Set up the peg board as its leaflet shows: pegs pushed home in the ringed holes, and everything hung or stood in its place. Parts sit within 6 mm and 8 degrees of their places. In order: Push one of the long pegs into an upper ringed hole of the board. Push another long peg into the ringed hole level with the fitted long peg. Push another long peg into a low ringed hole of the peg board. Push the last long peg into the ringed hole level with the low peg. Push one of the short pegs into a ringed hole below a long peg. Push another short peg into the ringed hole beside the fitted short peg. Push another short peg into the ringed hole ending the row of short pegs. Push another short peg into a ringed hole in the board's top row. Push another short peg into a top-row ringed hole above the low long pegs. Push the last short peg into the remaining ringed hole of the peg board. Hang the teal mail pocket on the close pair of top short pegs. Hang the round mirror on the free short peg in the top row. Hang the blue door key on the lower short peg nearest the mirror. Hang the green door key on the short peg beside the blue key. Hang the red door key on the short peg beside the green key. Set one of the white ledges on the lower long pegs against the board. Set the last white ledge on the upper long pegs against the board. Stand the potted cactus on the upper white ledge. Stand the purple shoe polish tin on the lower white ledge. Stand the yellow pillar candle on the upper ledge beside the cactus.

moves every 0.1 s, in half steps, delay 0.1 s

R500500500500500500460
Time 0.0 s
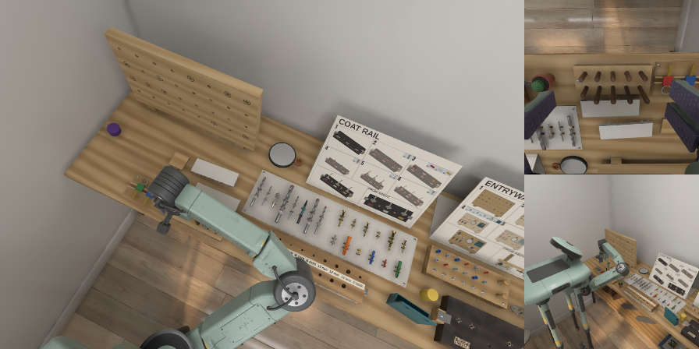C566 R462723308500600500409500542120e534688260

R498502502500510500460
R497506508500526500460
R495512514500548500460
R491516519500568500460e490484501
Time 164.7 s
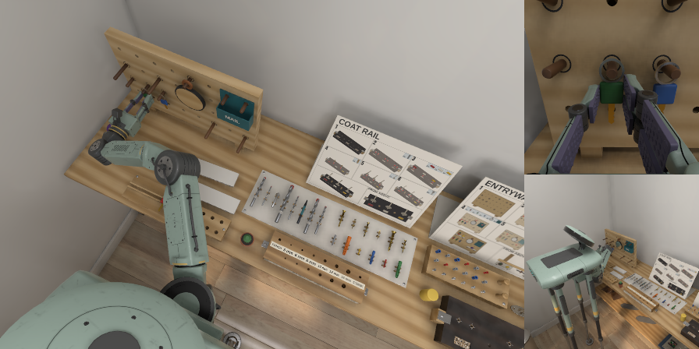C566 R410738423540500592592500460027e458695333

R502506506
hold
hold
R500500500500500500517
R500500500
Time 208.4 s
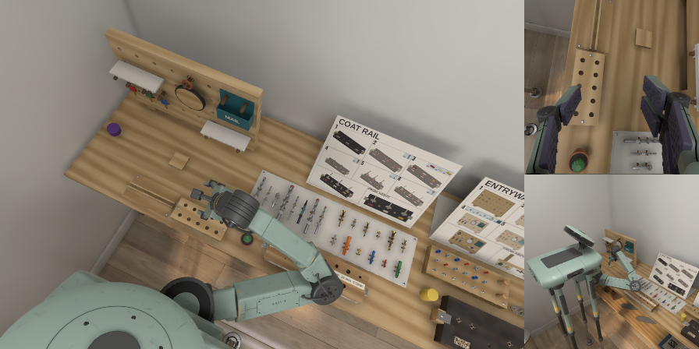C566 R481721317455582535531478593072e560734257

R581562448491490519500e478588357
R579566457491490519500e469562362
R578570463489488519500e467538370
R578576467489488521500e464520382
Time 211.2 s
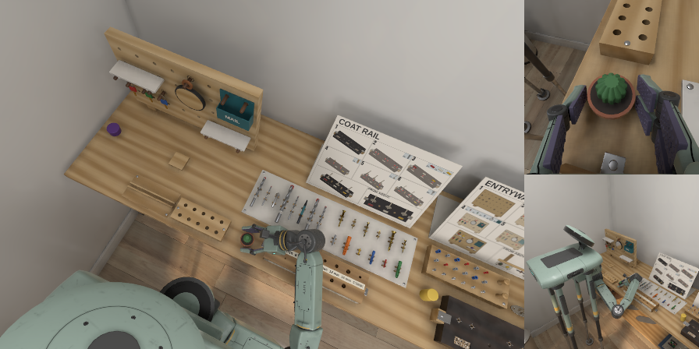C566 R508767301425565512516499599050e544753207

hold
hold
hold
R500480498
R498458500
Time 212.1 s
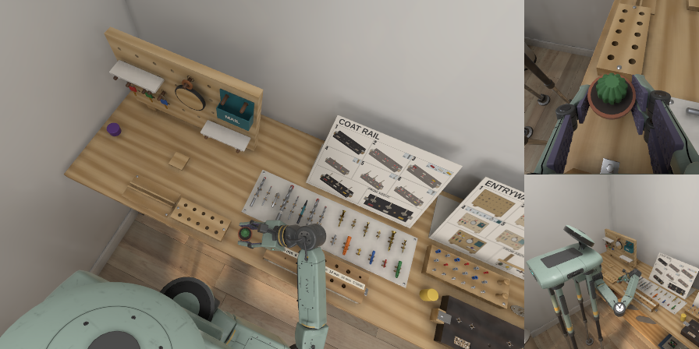C566 R503751305426565518523500597046e549746211

R430440563500532500500e530456532
R428442565500534502500e531450538
R428442567502534502500e531442548
R428442567502532502500e534430554
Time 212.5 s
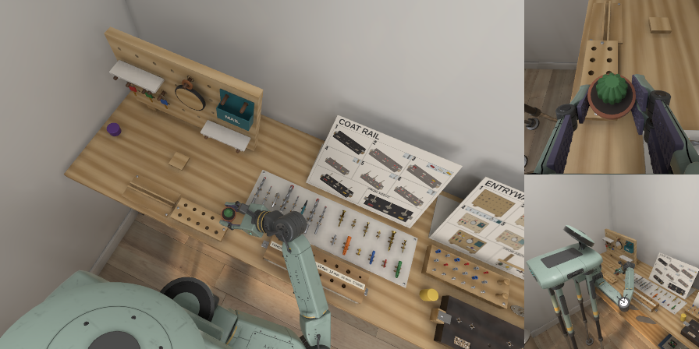C566 R488739319432565534544500590046e557734220

R428442565502532502500e530414564
R428440567502534502500
R429440569502536502500
R428442567502534502500
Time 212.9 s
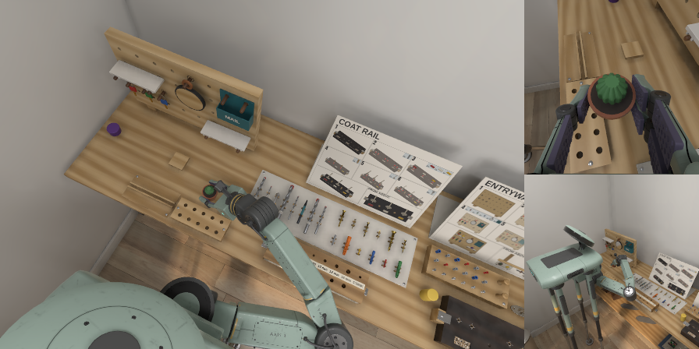C566 R474727333442565549564500577046e562712234

R427444569502534502500
R427448571502534502500
R429452571502534502500e455368599
R427452575502534502500e452412624
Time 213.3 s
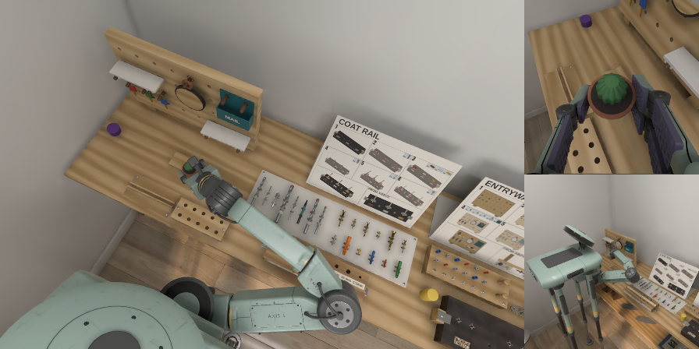C566 R458716347455565561580500559046e557681254

R427456577502536502500e448452646
R427460579502536500500e437474659
R425462581502536500500e421486660
R427464581502538500500e408498653
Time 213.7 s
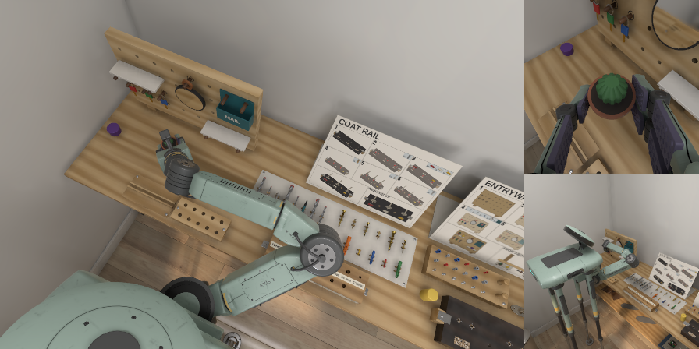C566 R442708363471565570593500538046e544674286

R429470581502538500500e395510643
R427474583502538500500e383520636
R429478583502536500500e376532621
R430482585502536500500e369528601
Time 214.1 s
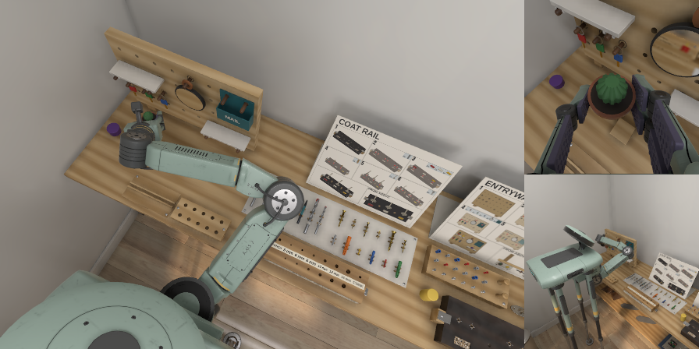C566 R427702380490565575599500513046e520678314

R428484587502538500500e358526586
R428484585502538500500e356512564
R427484583502538498500
R430484585502536498500
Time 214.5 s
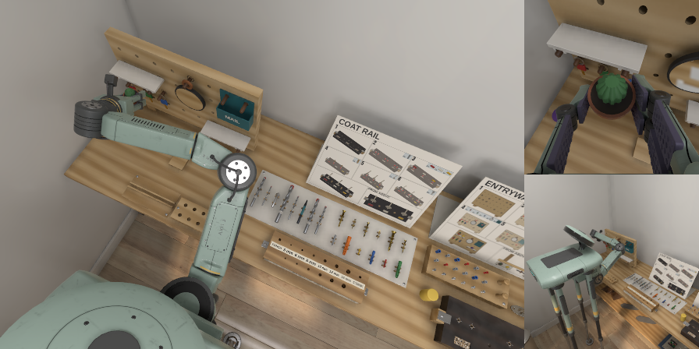C566 R412698398510566575599500486046e490680328

R431484581504534500500
R435486577504534500500
R446486564502528500500
R461490547502520498500
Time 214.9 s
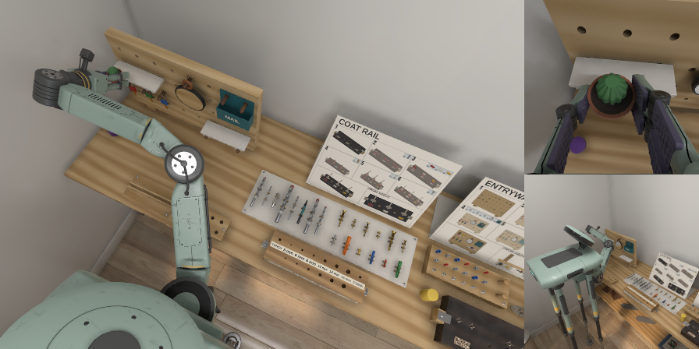C566 R398695413527566570593500464046e458679329

R484494525
R497498510504504500500
hold
hold
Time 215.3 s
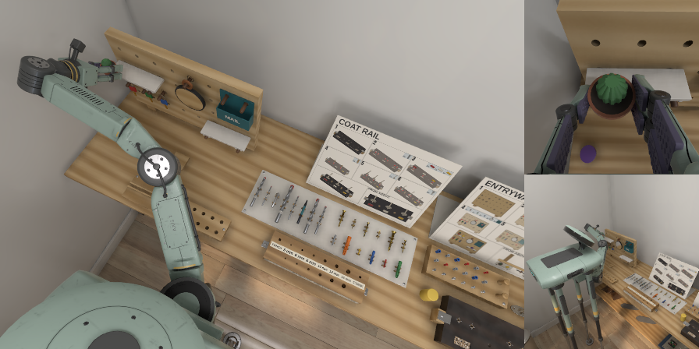C566 R396694416531565570591500459046e451680327

hold
hold
R505504514
R512510525
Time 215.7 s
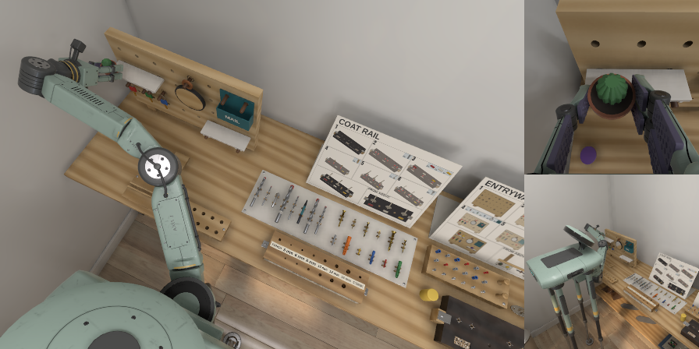C566 R396695417531564570591500460046e451680327

R516514535
R517514539
R517514539
R514514533
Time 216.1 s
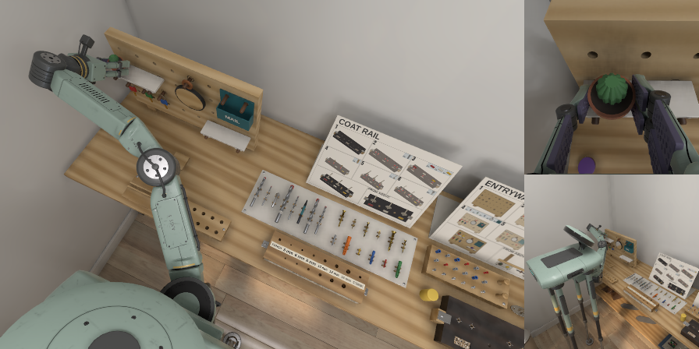C566 R400698425531564570591500459046e449683328

R511516521
R505518510
hold
hold
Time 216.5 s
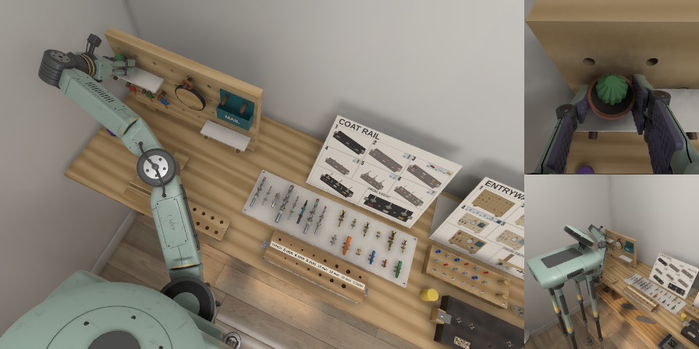C566 R401701428531564570591500459046e449685328

hold
R500502500500500500519
hold
R500500500
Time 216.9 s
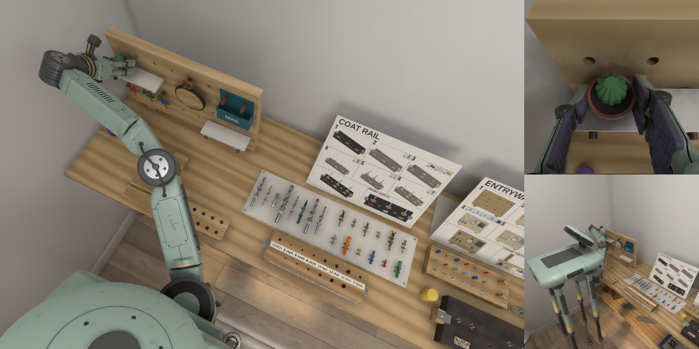C566 R401701428531564570591500459054e449685328

hold
hold
hold
R497494492
R491484479
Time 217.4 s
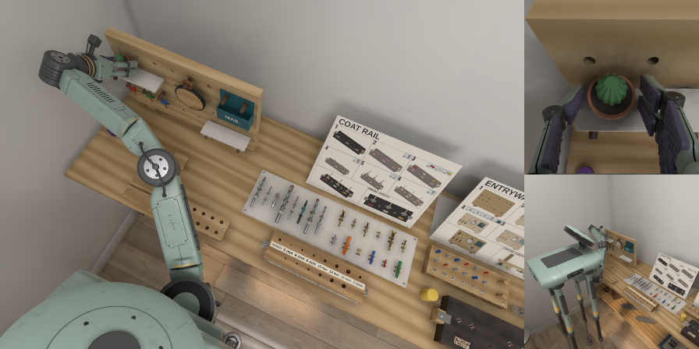C566 R401701428531564570591500459065e449684328

R483472461
R476462447
R470484444498498500509
R462526446496494500500
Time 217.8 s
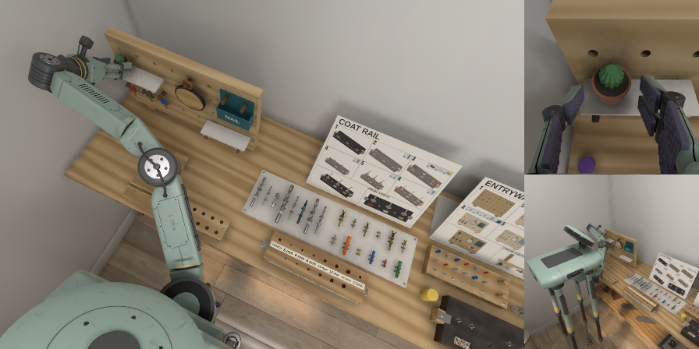C566 R397695419531564570592500460065e451680327

R461570461496490500500
R464594470496490500500
R464602474496490500500
R464604474494488500500
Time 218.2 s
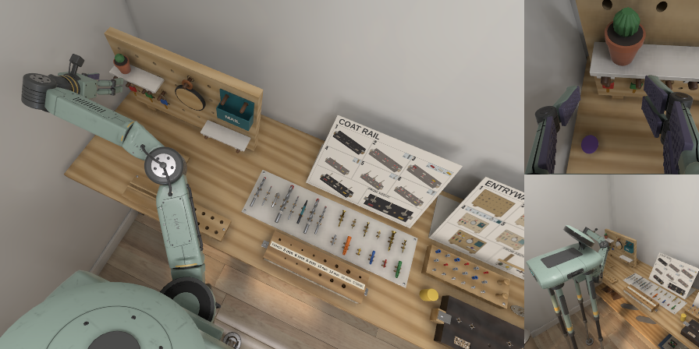C566 R389710411526566571594500466074e454687331

R464604476494488502500
R464604476496488502500
R462602475496488500500
R464598474496488500500
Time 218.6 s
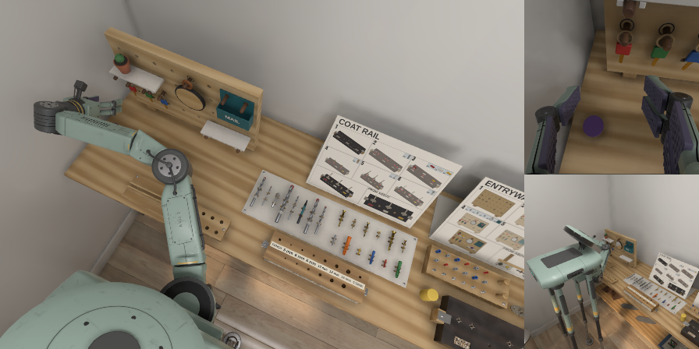C566 R382731406519568571597499474074e455697333

R464598476496490502500
R466596478496490502500
R471586480496490500500
R479564483496492500500
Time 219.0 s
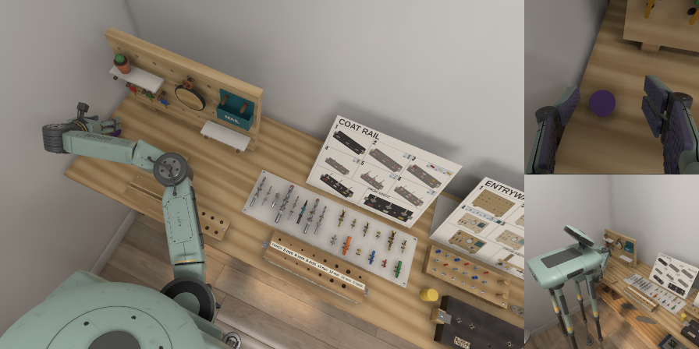C566 R374752401514570570598499482074e453706334

R485538489
hold
hold
hold
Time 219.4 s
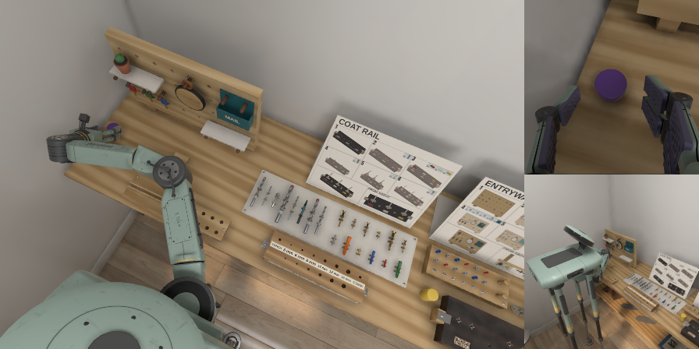C566 R372759399512571570599499484074e452709334

R500500500
R500502502500498500500
R501512512
R501526522
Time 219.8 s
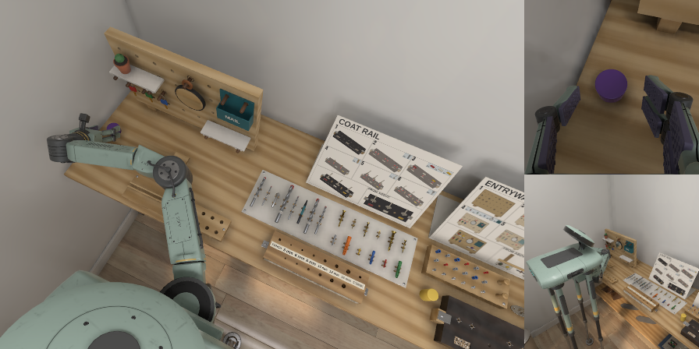C566 R372760400511571570599499485074e452709334

R504534530
R504536534
R506528530500500502500
R503522520
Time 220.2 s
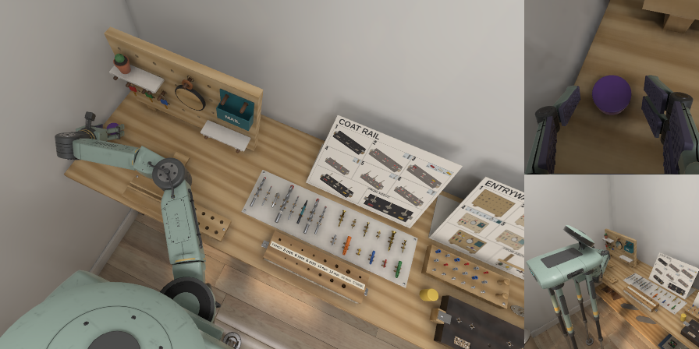C566 R373767406511571570599500485074e451713334

R503510512
R500502504
hold
R500498498500500500469
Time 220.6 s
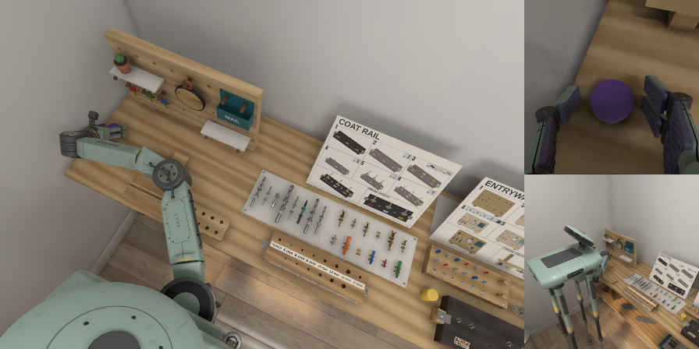C566 R373768408511571570599500485074e451714334

R500500500
hold
hold
hold
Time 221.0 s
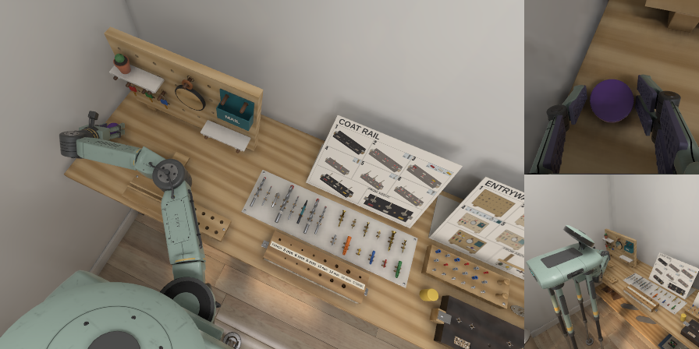C566 R373768408511571570599500485050e451714334

hold
hold
hold
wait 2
R500480500
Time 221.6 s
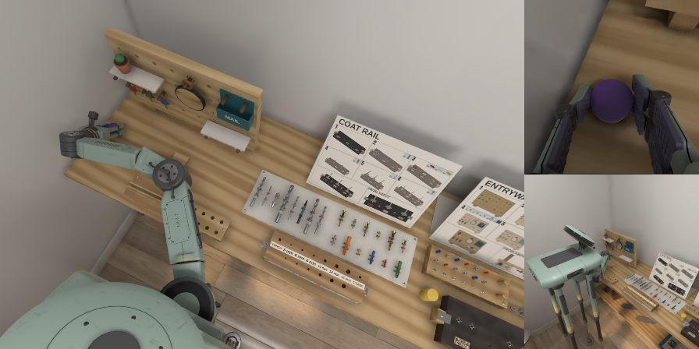C566 R373768408511571570599500485047e451714334

R502458500
R516436497
R534428492500502500500
R561432484500504500500
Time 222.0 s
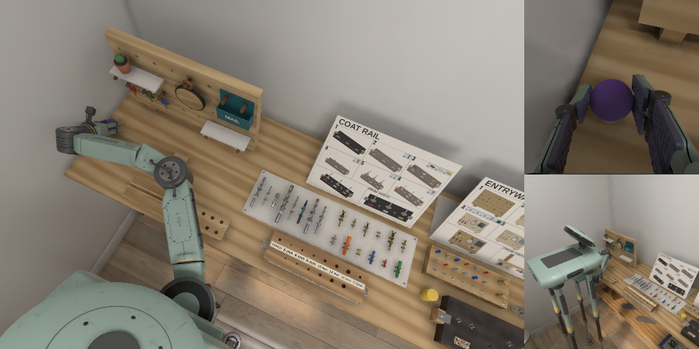C566 R376756407511571570599500485047e455708335

R583448478500506498500
R599454477500508498500
R601458475498508500500
R600462473498508500500
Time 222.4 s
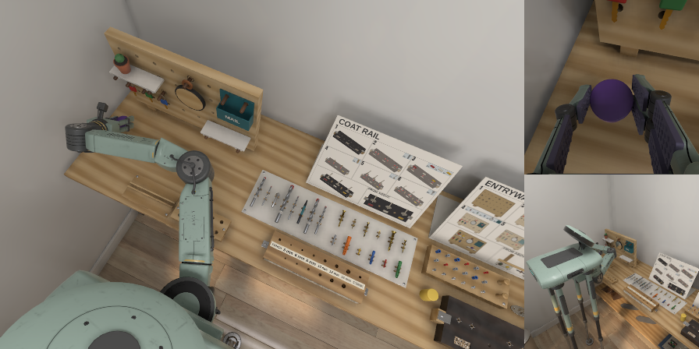C566 R395746402514571569598500480047e474701336

R604460473500508500500e596480489
R602466473500508500500e589486486
R605468475498510498500
R607470475498510498500
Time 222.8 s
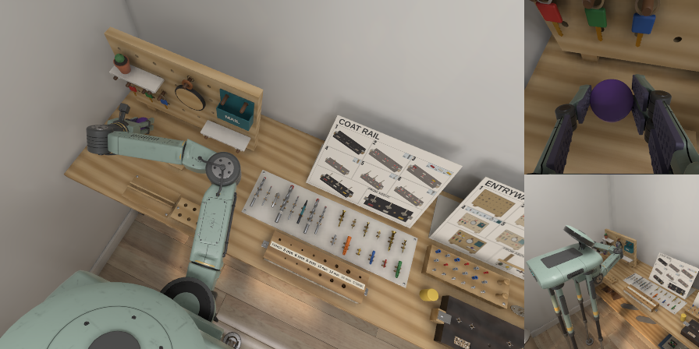C566 R417738396518571569597500475047e494697333

R606474473498508500500
R608480473500508500500
R608482473500508500500
R608486473500508498500
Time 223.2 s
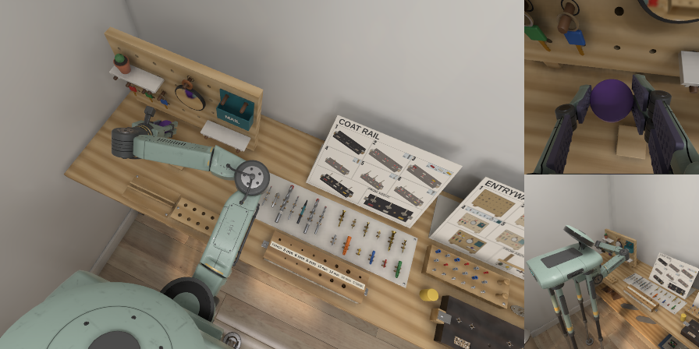C566 R439733390521571568595501470047e513695325

R608488473498508498500
R610490472498510500500
R608492473500510500500
R604494473500508500500
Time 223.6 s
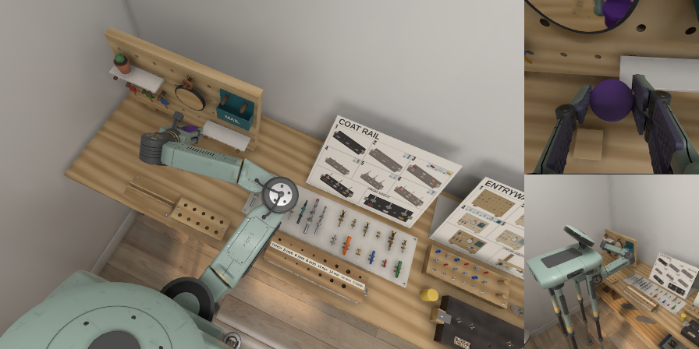C566 R462731384525571566593500464047e531694312

R599496475500508500500
R579496481
R553498486500504498500
R528500494
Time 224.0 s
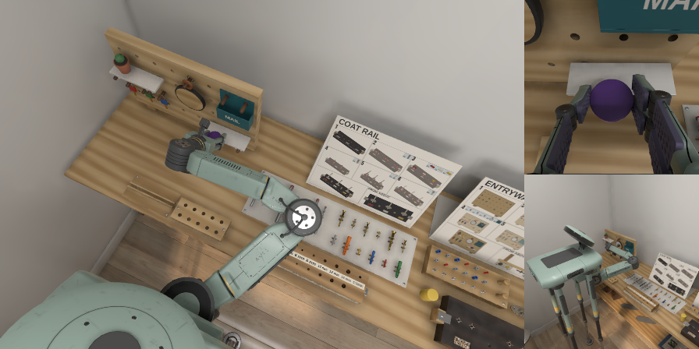C566 R479730379528571565592500461047e543695300

R510500497498502500500
hold
hold
R505504514
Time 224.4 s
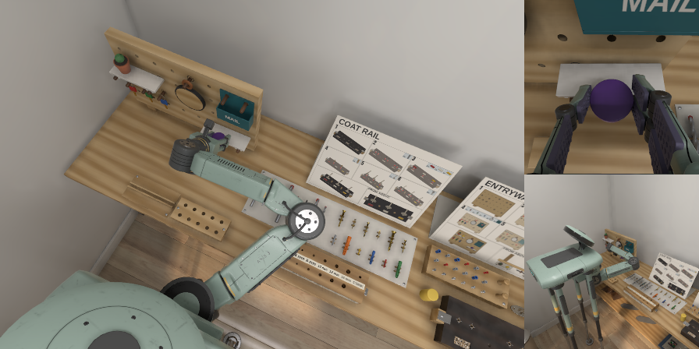C566 R480730379528571564592500460047e543695300

R510508527
R515514537
R517514539502500500500
R517514539
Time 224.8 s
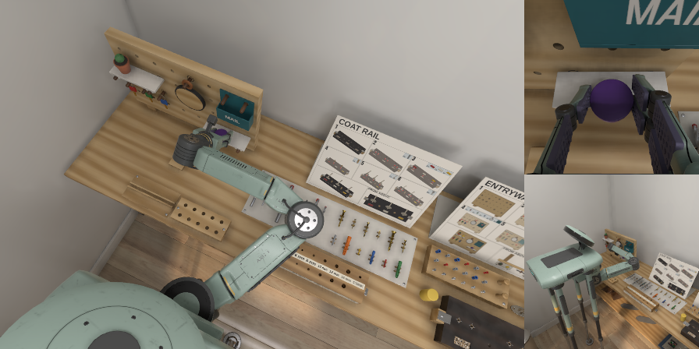C566 R483733386528571564592500460047e543697301

R514516533
R509516521
R503516508500500500500
R500510502
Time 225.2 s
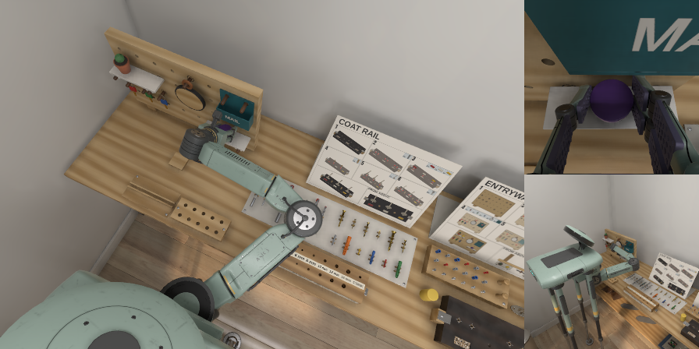C566 R485736391528571565591500460047e543699301

hold
R500500500
hold
R500500500500500500519
hold
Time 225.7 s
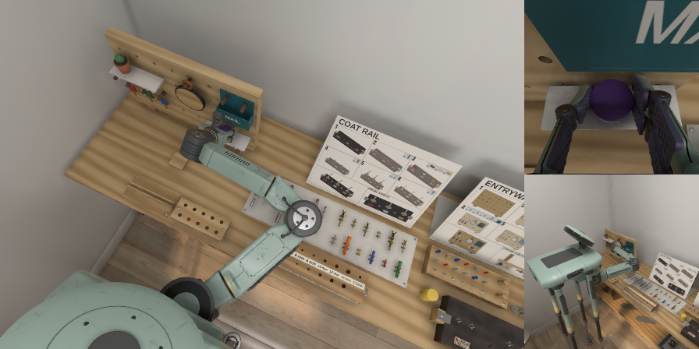C566 R485737391529571565591500460047e543700302

hold
hold
hold
hold
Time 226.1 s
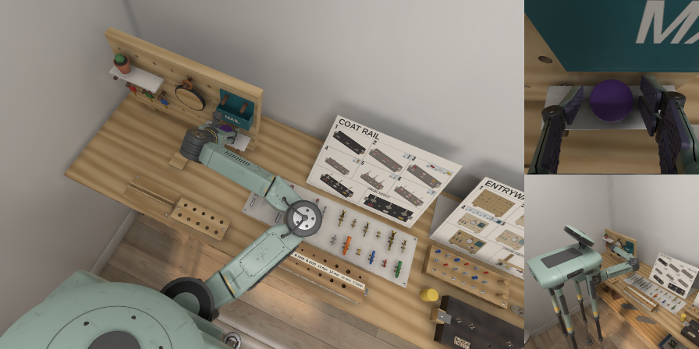C566 R485737391529571565591500460066e543700302

R500498496
R493486484
R488474471
R483460453500502500500
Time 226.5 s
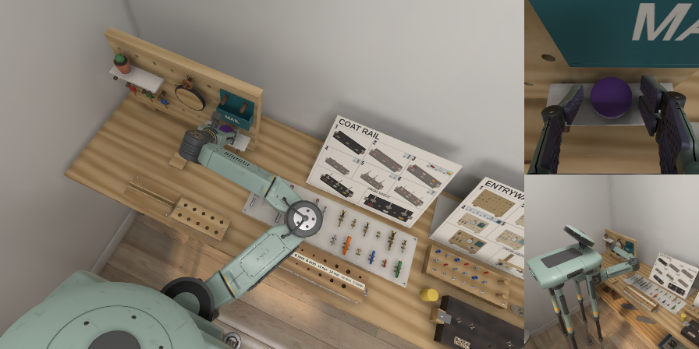C566 R484734388528571565592500460066e543698301

R488456441500504500497
R520470435500512500500
R557490430500522500500
R584506434498526500500e539482431
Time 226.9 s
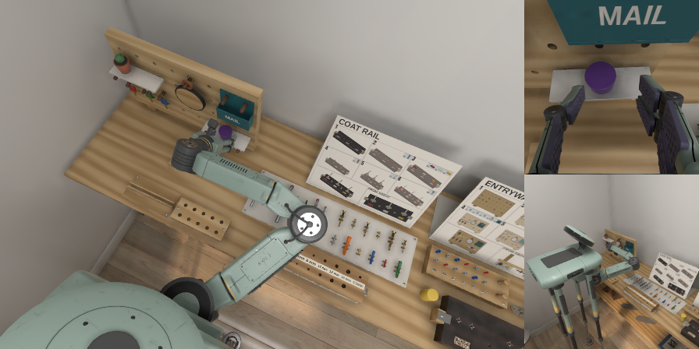C566 R487728374534570563588500452063e546694295

R596514435498530500500e539470419
R598518437500530500500e535480419
R598518437500530500500
R598518439498530500500
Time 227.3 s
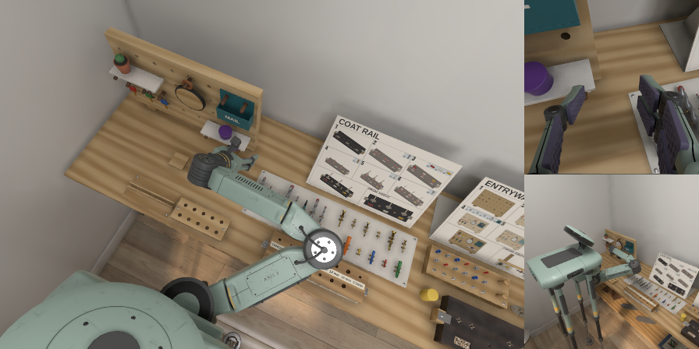C566 R507731361545570554576501435063e555691277

R598518437498530500500e522490416
R598518437498530498500e516474411
R598516437500532498500e512482415
R596518437500530500500e512502417
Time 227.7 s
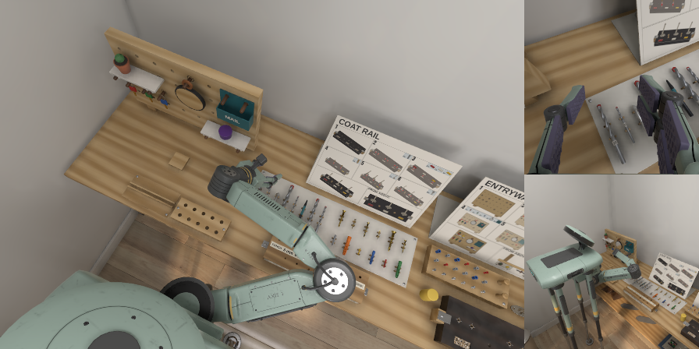C566 R528735348557570543560500420063e559689259

R596518437498530500500
R598518437498530500500
R594516437500530500500
R594516437500530500500
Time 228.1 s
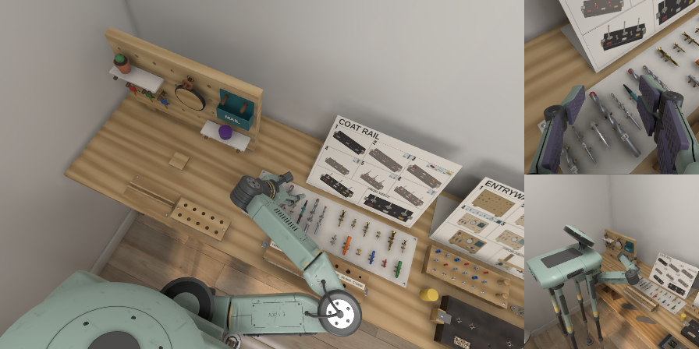C566 R548738334564571530542500409063e560692242

R594516437500530498500
R596518437500530498500
R594518439500528500500
R594516439500528500500
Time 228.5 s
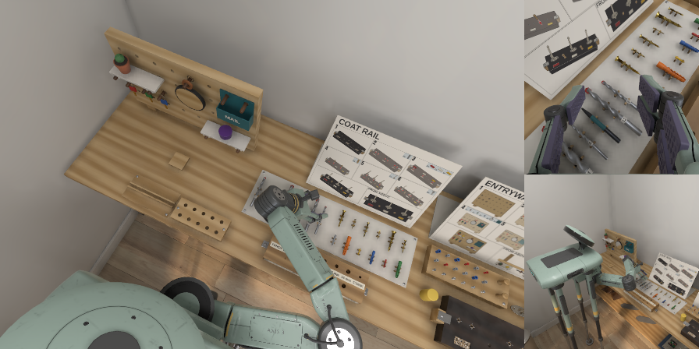C566 R568742321569571516522500402063e559695228

R596516435498530500500
R594516437500530498500
R594518437500530498500
R594518437500530500500
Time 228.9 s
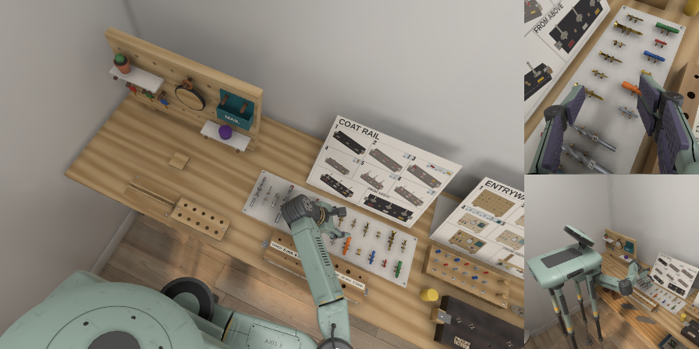C566 R588746308571571500500500400063e557697218

R594518437500528500500
R592516440500528498500
R592516440500530498500
R594516439500530500500
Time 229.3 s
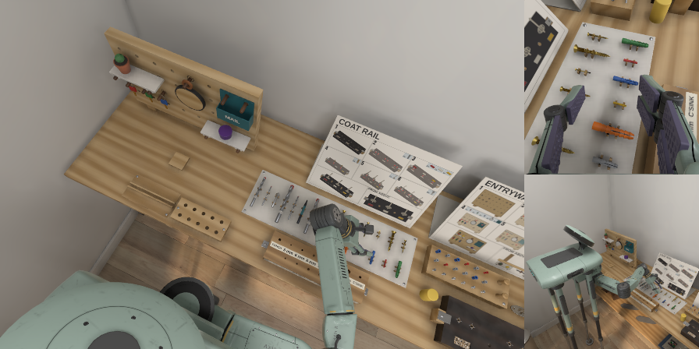C566 R608749294569571485479500402063e556700214

R594518437500528500500
R592516440500528498500
R594516439500528498500
R592516442500528498500
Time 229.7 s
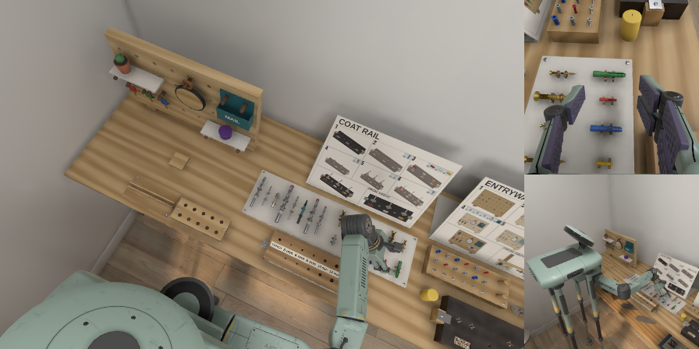C566 R628753281564571471459500409063e557703215

R590516440500528500500
R577514451500524500500
R562510464500518498500
R554508468500516498500
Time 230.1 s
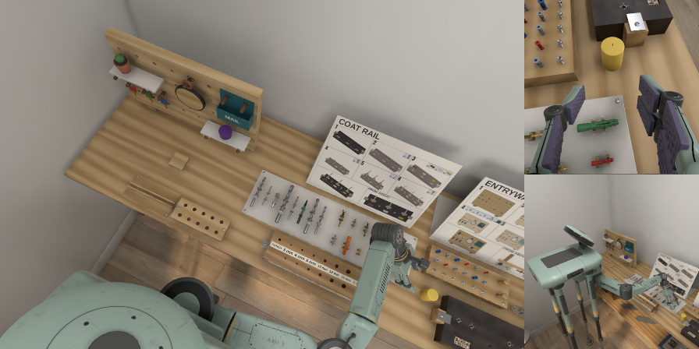C566 R645756269558571459443500418063e559706220

R548508471500514498500
R529504484500508498500
R510500497
hold
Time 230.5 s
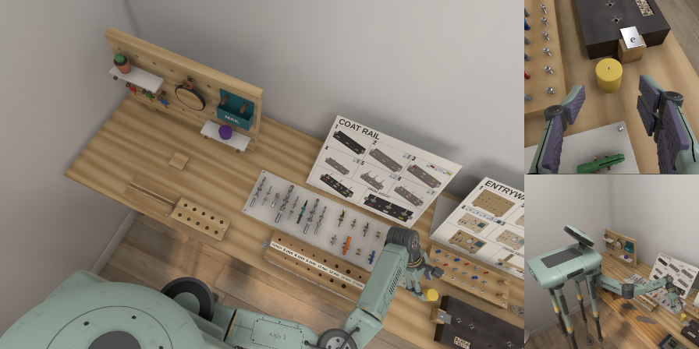C566 R652757265555571455437500422063e560707223

hold
hold
hold
R512504495
R523510488
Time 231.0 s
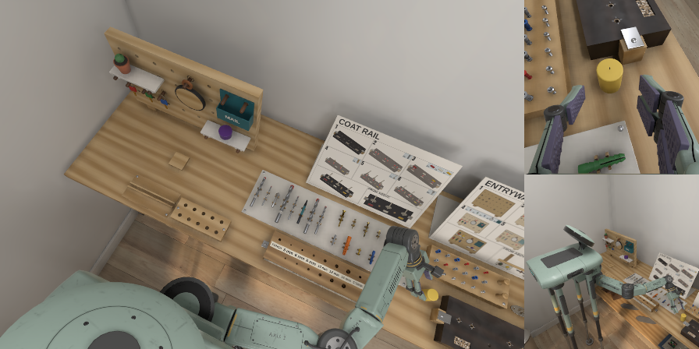C566 R652757265555570455437500422063e560708224

R529524482500500502500
R529532480
R527534480
R523530482
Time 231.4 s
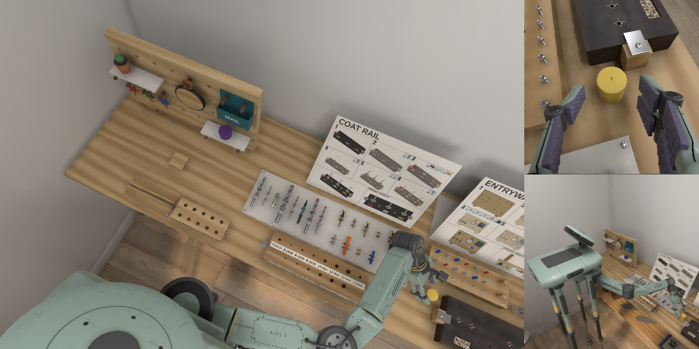C566 R658762261555571455437499422063e561711225

R517522485
R513518489
R508510493
hold
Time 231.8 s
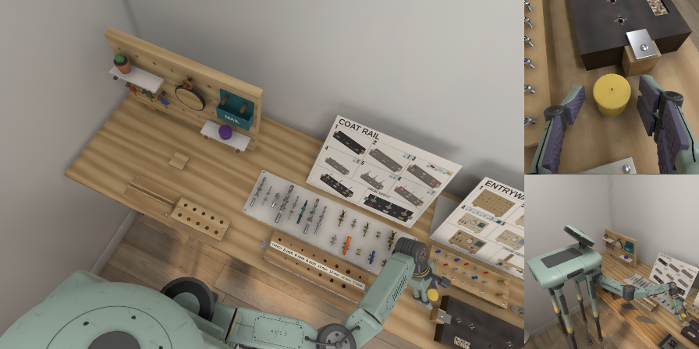C566 R661767259555571455437500422063e561713226

hold
R500498500502500500470
hold
R500500500500500500500
